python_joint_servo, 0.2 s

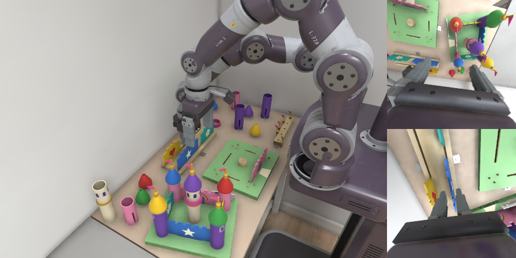R joints -27 68 1 64 0 46 -63, 534 54 110, 1 0 -100, -100 0 -1, 24. L joints 2 4 21 109 0 45 -2, 391 201 306, 0 0 -100, 0 100 0, 94. Torso joints 747. Base. Camera 62 745 784, 44 -68 -59, -85 -52 -3
right.servo_j([-0.474, 1.187, 0.014, 1.125, 0.001, 0.807, -1.096])
right.gripper.move(0.024)
left.servo_j([0.036, 0.076, 0.373, 1.902, 0.000, 0.790, -0.036])
left.gripper.move(0.094)
torso.move(0.747)
base.move(0.000, 0.000, 0.000)

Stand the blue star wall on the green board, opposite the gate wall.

right.servo_j([-0.475, 1.188, 0.015, 1.125, 0.000, 0.802, -1.095])
left.servo_j([0.036, 0.077, 0.373, 1.901, 0.000, 0.791, -0.036])
